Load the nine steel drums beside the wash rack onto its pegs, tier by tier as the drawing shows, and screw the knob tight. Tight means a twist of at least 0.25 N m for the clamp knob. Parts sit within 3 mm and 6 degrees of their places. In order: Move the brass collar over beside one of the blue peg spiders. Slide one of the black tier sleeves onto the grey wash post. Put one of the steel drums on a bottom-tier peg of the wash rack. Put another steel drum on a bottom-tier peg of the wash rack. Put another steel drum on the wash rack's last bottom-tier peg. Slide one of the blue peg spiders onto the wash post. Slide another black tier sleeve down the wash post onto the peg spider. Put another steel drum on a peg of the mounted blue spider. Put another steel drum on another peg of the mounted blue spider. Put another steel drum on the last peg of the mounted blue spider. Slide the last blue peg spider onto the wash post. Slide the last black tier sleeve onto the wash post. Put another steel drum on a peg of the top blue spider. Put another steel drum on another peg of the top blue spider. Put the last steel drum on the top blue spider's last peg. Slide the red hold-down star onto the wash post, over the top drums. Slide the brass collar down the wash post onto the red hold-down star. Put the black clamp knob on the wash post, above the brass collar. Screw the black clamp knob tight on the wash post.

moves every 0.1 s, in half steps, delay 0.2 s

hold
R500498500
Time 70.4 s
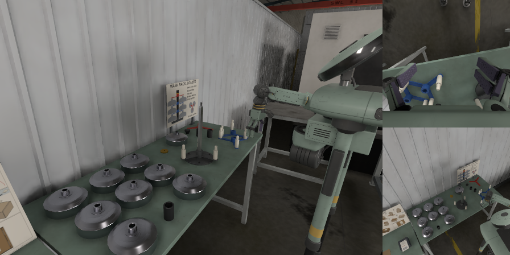C520 R592609530500600500431500427120e680569523

R500492500e500492500
R500490500e500490500
hold
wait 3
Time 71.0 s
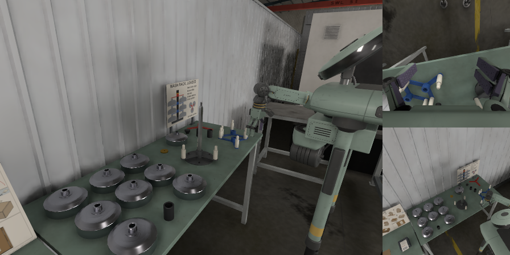C520 R592607530500600500432500427120e680567523

B502500502
B511499511
B526499527
B541499544
B551499554
B552499554
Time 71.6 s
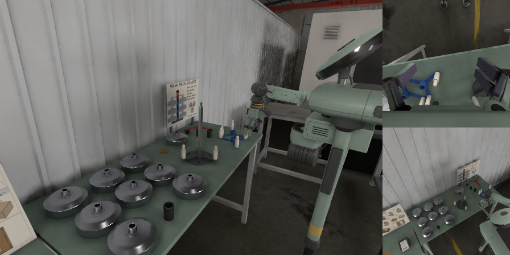C520 R586607530499600500434500425120e673567527

B542499544
B527500530
B511500513
hold
hold
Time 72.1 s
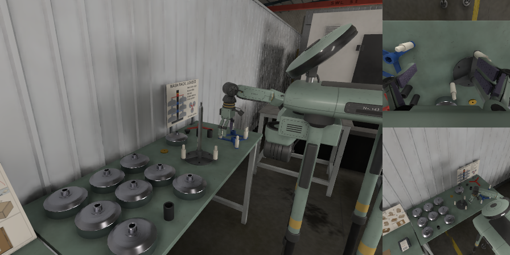C520 R550608530500600500448500415120e637567542

hold
hold
hold
hold
R490500507500504500460
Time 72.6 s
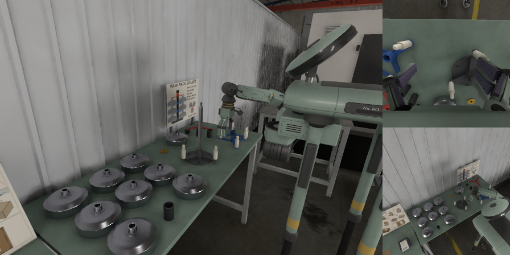C520 R550608530500600500448500415120e637567542

R474500515500512500460
R450500529499522498460
R426500540500532500460e430490525
R403500549500540500460e404498533
R390500548499546498464
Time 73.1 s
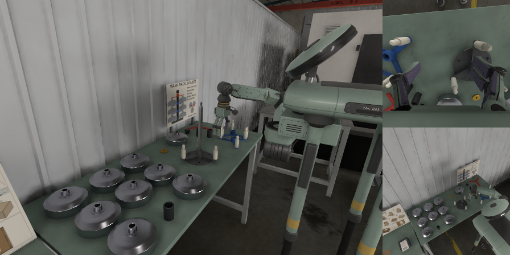C520 R545608533500600499441500419107e632565543

R379500546499550498500
R377500540501550502500e384496513
R381500527501548502500e384514513
R385504515501546502500
R380512504501546502500
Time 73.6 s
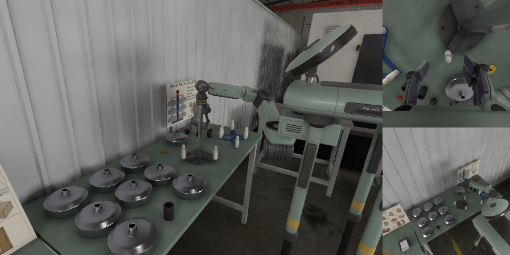C520 R512608546502600497411500454072e603563549

R375522497501550502500
R375536486499552503500
R381548477499552503500
R391554470499548503500
R401556468499544503500
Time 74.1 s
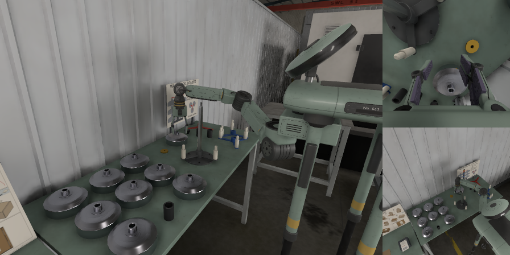C520 R481613545501600495400501497062e572566547

R427554474499532503500
R456550484501520502500
R477544491501512502500
R489534495
R497520499
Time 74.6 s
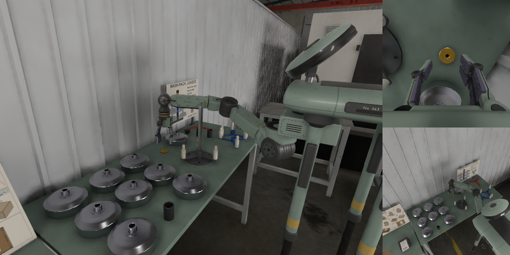C520 R462626539500600495403501526062e552573540

hold
hold
hold
hold
R500508500
R500518500498500501500
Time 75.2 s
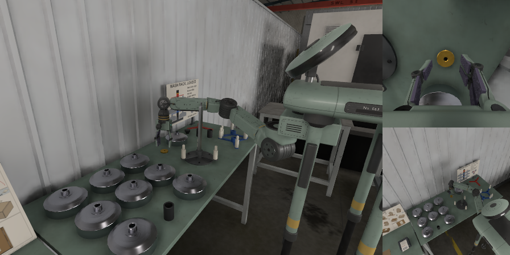C520 R461631539499600495404500528062e552575541

R502530499
R502534499
R502532499
R500524500
R500512500
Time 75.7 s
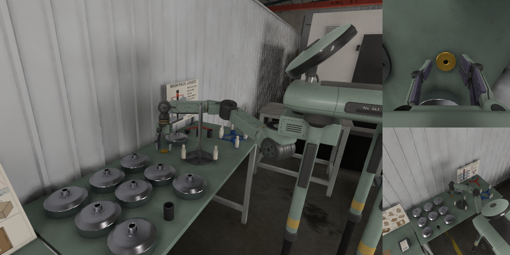C520 R461636539498600495404500528062e552578542

R500502500500500500472
hold
hold
hold
hold
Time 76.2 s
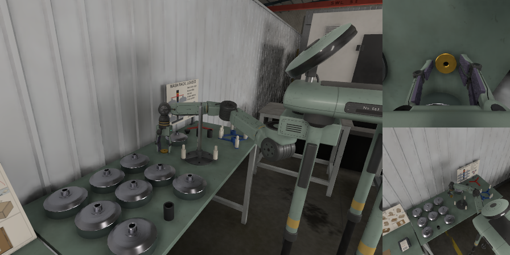C520 R461639539498600495404500528055e552579542

hold
hold
hold
R500498500
R503488501
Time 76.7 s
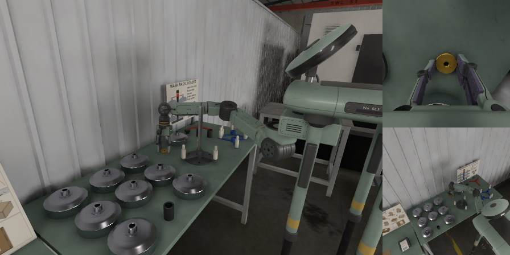C520 R461639539498600495404500528046e552579542

R507474503
R524458510500502500500
R547452519500504500500
R577458532500508500500
R598468542500510500500
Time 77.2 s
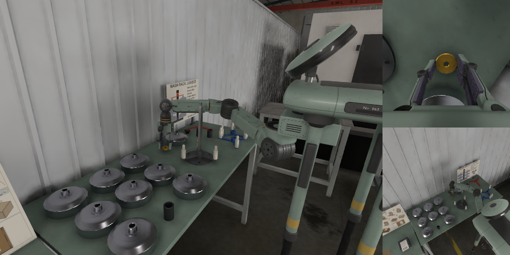C520 R463634540498600495404500529046e555577543

R613474549499510498500
R617478549499510498500
R617484549499510498500e613506525
R616490547499510498500e609514518
R615498548498510497500
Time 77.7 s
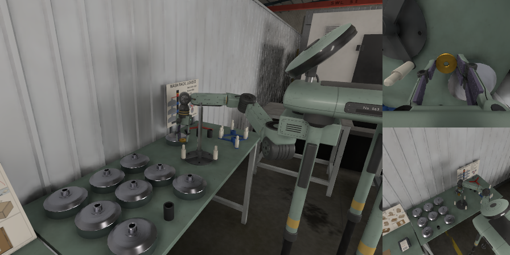C520 R492625552497600496407499537046e581570551

R617504549499510498500
R615514548499510498500
R616520550499510498500
R613524549499510498500
R611526546499510498500
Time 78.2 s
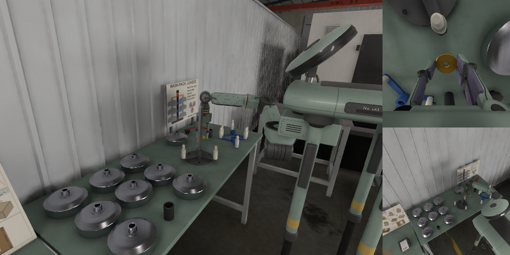C520 R519626563497600496411499545046e610572552

R591526538499508498500
R571528530500506500500
R543534517
R520538508
R504534502
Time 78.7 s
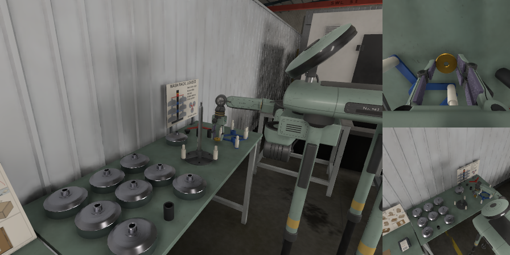C520 R546634575496600495415499552046e632577548

R500524500
R500510500
hold
hold
R500500500
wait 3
